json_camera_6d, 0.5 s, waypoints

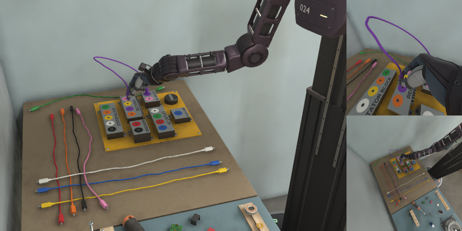R -152 -75 1483, -61 74 28, -27 -52 81, 2, tips 11 28 105, 13 48 106, 6 38 52, -9 36 47, -19 36 42. Base. Camera 829, -1 -84 -55
{"arm": {"position": [-0.152, -0.075, 1.483], "rotation": [-0.745, -0.413, -0.523, -0.275, -0.525, 0.806], "gripper": 0.002, "thumb": [0.011, 0.028, 0.105], "index": [0.013, 0.048, 0.106], "middle": [0.006, 0.038, 0.052], "ring": [-0.009, 0.036, 0.047], "little": [-0.019, 0.036, 0.042]}, "base": [0.000, 0.000, 0.000]}

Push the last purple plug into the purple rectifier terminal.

{"arm": {"position": [-0.152, -0.075, 1.484], "rotation": [-0.746, -0.412, -0.523, -0.275, -0.525, 0.806], "gripper": 0.000, "thumb": [0.014, 0.044, 0.101], "index": [0.015, 0.036, 0.102], "middle": [0.006, 0.038, 0.052], "ring": [-0.009, 0.036, 0.047], "little": [-0.018, 0.036, 0.042]}, "base": [0.000, 0.000, 0.000]}
